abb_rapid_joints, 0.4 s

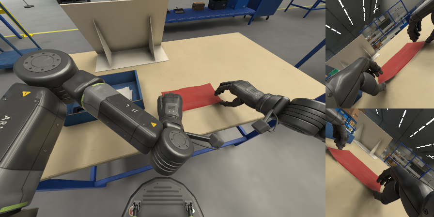R joints 73 86 -63 134 43 -28 45, 508 -241 27, 44 23 -87, 77 41 50, 26, tips 15 27 124, 21 67 125, 4 67 125, -12 67 122, -28 70 109. L joints 112 7 -100 131 29 -112 113, 455 -43 29, 49 -3 -87, -87 6 -49, 25, tips 15 -27 124, 21 -67 126, 4 -67 125, -12 -67 122, -27 -69 109. Torso joints 117. Base. Head 0 39. Camera 214 -2 371, 57 0 -82, 0 -100 0
T_ROB_R: MoveAbsJ [72.8,85.6,-62.6,133.6,43.4,-28.2,45.1], vmax, fine, tool0;
T_ROB_R: g_MoveTo 25.6;
T_ROB_R: Set_thumb [15.3,26.5,124.1];
T_ROB_R: Set_index [21.3,67.2,125.3];
T_ROB_R: Set_middle [4.3,67.1,125.5];
T_ROB_R: Set_ring [-12.2,67.4,122.0];
T_ROB_R: Set_little [-27.7,69.7,109.4];
T_ROB_L: MoveAbsJ [111.7,7.1,-100.1,130.8,29.3,-111.9,113.3], vmax, fine, tool0;
T_ROB_L: g_MoveTo 25.1;
T_ROB_L: Set_thumb [15.1,-26.7,124.2];
T_ROB_L: Set_index [21.1,-66.8,125.6];
T_ROB_L: Set_middle [4.0,-66.7,125.0];
T_ROB_L: Set_ring [-12.5,-67.4,121.6];
T_ROB_L: Set_little [-27.3,-69.5,108.9];
Set_torso [116.8];
Set_base [0.0,0.0,0.0];
Set_head [0.0,39.1];

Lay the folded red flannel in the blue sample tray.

T_ROB_R: MoveAbsJ [78.4,86.3,-61.9,129.6,76.6,-28.4,9.7], vmax, fine, tool0;
T_ROB_R: g_MoveTo 27.3;
T_ROB_R: Set_thumb [15.3,25.4,124.1];
T_ROB_R: Set_index [21.3,67.6,125.1];
T_ROB_R: Set_middle [4.4,68.0,125.3];
T_ROB_R: Set_ring [-12.2,68.6,122.0];
T_ROB_R: Set_little [-27.7,70.8,109.3];
T_ROB_L: MoveAbsJ [115.5,14.6,-95.8,132.1,34.1,-97.8,102.6], vmax, fine, tool0;
T_ROB_L: g_MoveTo 27.3;
T_ROB_L: Set_thumb [15.1,-25.6,124.2];
T_ROB_L: Set_index [21.0,-68.0,125.6];
T_ROB_L: Set_middle [4.0,-67.9,125.1];
T_ROB_L: Set_ring [-12.5,-68.6,121.7];
T_ROB_L: Set_little [-27.3,-70.6,108.9];
Set_base [0.0,-0.1,0.0];
